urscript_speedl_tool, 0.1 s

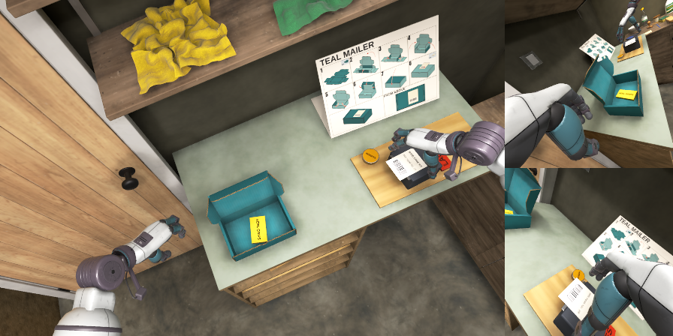R 337 1067 502, -2 100 0, -66 -1 75, 119, tips 21 -13 152, 30 129 154, 5 129 154. L -387 1023 258, 6 99 12, -50 14 -86, 45, tips 21 -25 153, 30 -91 154, 6 -91 154. Base. Camera 1200, -13 90 42, 99 15 0

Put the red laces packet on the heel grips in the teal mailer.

speedl(in_tool([-0.228, -0.047, 0.034, -0.03, 0.02, 0.51]), a=5) # right
rq_move(0) # right
set_thumb([0.000, 0.000, 0.000]) # right
set_index([0.000, 0.000, 0.000]) # right
set_middle([0.000, 0.000, 0.000]) # right
speedl(in_tool([0.000, 0.000, 0.000, 0.00, 0.00, 0.00]), a=5) # left
rq_move(158) # left
set_thumb([0.000, 0.000, 0.000]) # left
set_index([0.000, 0.000, 0.000]) # left
set_middle([0.000, 0.000, 0.000]) # left
set_base([0.000, 0.000, 0.00])
